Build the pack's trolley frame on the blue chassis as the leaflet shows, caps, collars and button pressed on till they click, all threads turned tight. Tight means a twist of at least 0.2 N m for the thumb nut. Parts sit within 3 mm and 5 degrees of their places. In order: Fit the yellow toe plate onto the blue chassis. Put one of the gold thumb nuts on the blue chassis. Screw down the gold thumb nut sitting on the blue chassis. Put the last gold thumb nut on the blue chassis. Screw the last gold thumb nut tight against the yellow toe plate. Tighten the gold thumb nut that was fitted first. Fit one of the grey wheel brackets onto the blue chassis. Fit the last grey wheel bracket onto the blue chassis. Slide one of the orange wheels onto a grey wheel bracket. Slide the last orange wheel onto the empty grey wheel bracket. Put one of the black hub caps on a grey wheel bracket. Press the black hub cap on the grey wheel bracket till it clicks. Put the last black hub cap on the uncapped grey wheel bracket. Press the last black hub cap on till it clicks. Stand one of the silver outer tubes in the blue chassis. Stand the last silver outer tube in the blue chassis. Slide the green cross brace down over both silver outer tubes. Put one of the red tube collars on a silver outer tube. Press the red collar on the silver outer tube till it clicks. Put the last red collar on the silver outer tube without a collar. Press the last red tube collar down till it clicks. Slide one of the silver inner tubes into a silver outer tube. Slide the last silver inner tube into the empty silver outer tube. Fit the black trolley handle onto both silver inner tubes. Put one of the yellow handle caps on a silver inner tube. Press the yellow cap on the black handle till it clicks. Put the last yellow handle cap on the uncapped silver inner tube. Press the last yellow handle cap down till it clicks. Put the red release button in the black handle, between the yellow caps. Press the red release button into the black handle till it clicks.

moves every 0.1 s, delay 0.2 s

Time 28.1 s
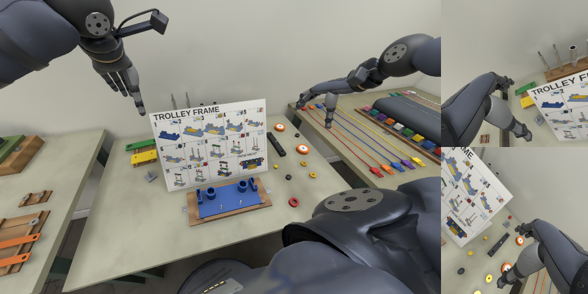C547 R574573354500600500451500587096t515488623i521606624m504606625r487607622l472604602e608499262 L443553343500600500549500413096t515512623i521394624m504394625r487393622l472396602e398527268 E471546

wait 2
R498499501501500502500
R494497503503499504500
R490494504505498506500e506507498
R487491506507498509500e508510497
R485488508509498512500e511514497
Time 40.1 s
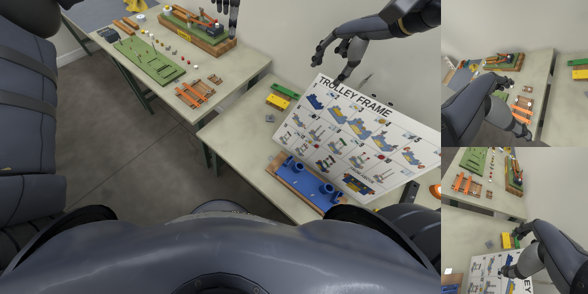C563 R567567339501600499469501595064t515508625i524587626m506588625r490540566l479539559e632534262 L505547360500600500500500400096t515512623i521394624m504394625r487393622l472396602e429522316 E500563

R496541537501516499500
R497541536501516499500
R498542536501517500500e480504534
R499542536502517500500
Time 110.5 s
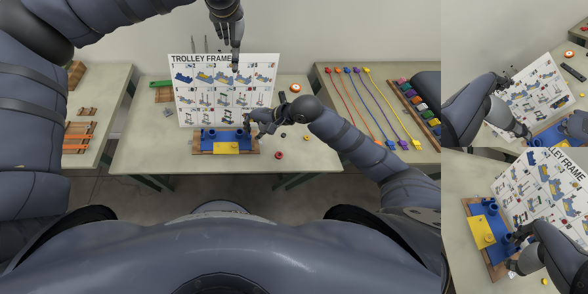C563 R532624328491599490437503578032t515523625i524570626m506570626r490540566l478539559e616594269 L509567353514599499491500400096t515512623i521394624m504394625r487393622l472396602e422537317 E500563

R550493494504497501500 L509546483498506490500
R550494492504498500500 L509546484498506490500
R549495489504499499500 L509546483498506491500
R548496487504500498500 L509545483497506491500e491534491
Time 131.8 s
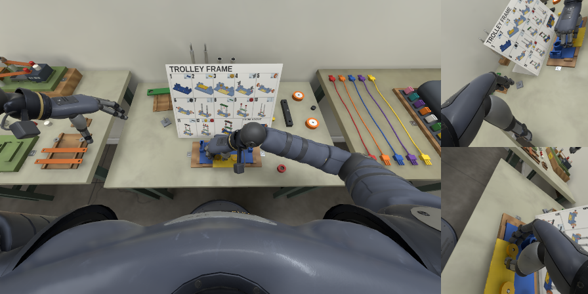C563 R496643309501600501401501515033t515524624i524569625m505574625r490541565l479539559e596602286 L411598316500600500436500423096t515512623i521394624m504394625r487393622l472396602e360547226 E500563

R499499500499446501500
R499499500499447500500t500503500i500497500m500496500
R499499500499447500500i500496501m500495500
R500499500500449500500t500503501m500495500
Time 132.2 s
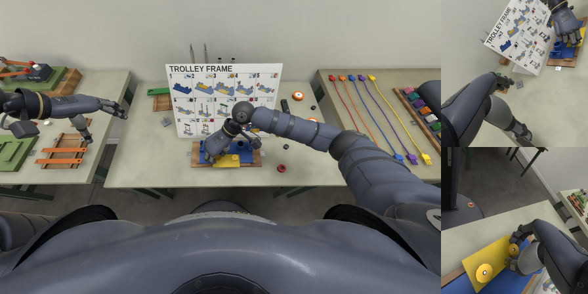C563 R496643310501600501420501439031t515524624i524569625m506570625r490541566l479539559e586595299 L411598316500600500436500423096t515512623i521394624m504394625r487393622l472396602e360547227 E500563

R500499500500460500500t500503500i500495500m500495500
R500499501499474500500t499504500
R500500501500496500500t500504499i499496499m500498499
R501500500500516500500t500511497i499493498m500495497r500500498l501501498
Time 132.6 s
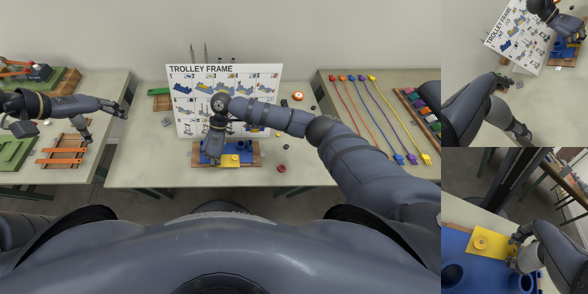C563 R496642310500600501480501402023t516527625i524565626m506565626r490541566l479539559e570590308 L411598316500600500436500423096t515512623i521394624m504394625r487393622l472396602e361547227 E500563

R501500500500534500500t501516495i498490497m500492496r500500497
R501500500500547500500i499491497l501501497e538508483
R500500500500552500500t503515496r500500497
R500500500500552500500t504516495i498490497m499491497r500500497l500500498
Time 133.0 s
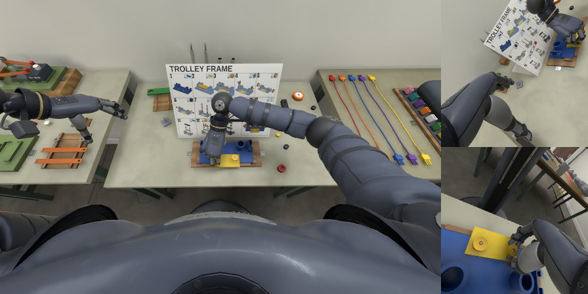C563 R496642310500600500463500407019t514530624i524563625m507564625r490541564l479539558e574592306 L411598316500600500436500423096t515512623i521394624m504394625r487393622l472396602e361547227 E500563

R501500501500553500500t504518494i497489497m499490497l500500498
R501500501500553500500t504520494r500500497l500500498
R501500500501552500500t503518494l500501498
R500500500501552500500t502516495m500492496r499501497l500501498
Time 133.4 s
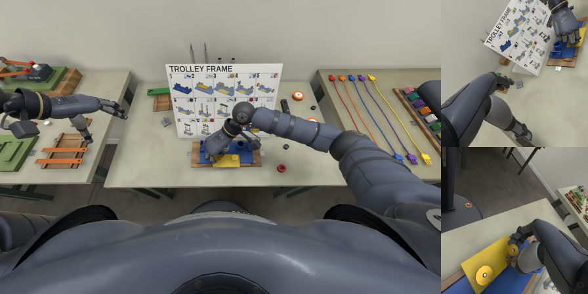C563 R496643310501600500408501460018t515530624i524563625m506563625r490541561l479540555e591596296 L411598316500600500436500423096t515512623i521394624m504394625r487393622l472396602e360547227 E500563

R500500500500553500500t501514496i499490497m500493497l500501498e499530468
R500500500500551500500t501510497i499493498m500495498
R500500500500541500500t500504499i500498499m500498499r500500501l500500501
R500500500501527500500t501500500i499501500m500501500
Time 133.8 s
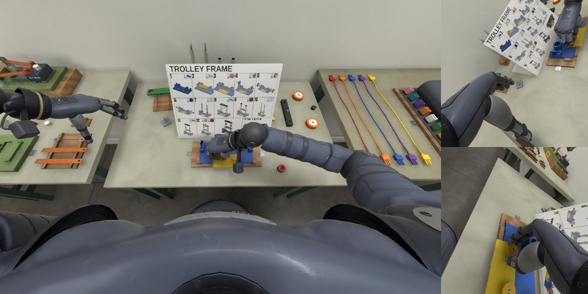C563 R496642310500600500407501536018t516530624i524563626m506563625r490541558l478541553e596604283 L411598316500600500436500423096t515512623i521394624m504394625r487393622l472396602e360547227 E500563

R501500501500506499500t502499500i499503500m499502500r501499501
R501501502500485499500t502497500i499504500m499503500
R500502502499466499500t501496500i500504500m499504500
R500501501499453499500t500496500i500505500m500506500r500500502l500500502
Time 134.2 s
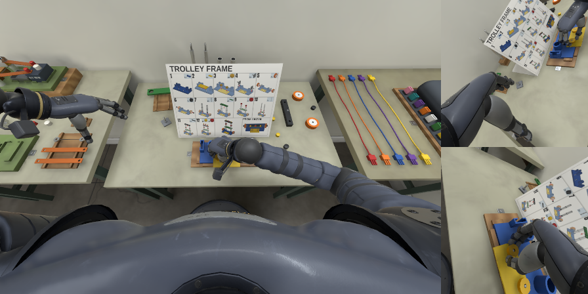C563 R496642309499600500429499570021t514529624i524564626m507565626r490541559l478541553e591612277 L411598316500600500436500423096t515512623i521394624m504394625r487393622l472396602e361547227 E500563

R500500501499448500500t499497500i500503500r500498503
R500499501499447500500i500501500m501502500r499500506
R500499501499447501500l500500502
R499499501499447501500
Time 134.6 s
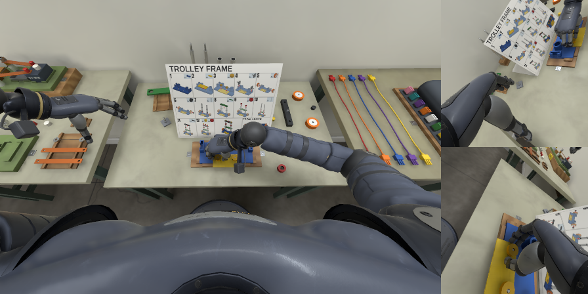C563 R496643309501600500403501524030t516525624i524570626m506569626r491540560l478541555e596600287 L411598316500600500436500423096t515512623i521394624m504394625r487393622l472396602e360547227 E500563

R499499500499447501500r500500502
R499499500499446501500t500503501i500495500m500495500l501498503
R499499500500447500500t500504501i500494500m500494500
R500499500500450500500t500504500i500494500m500494500
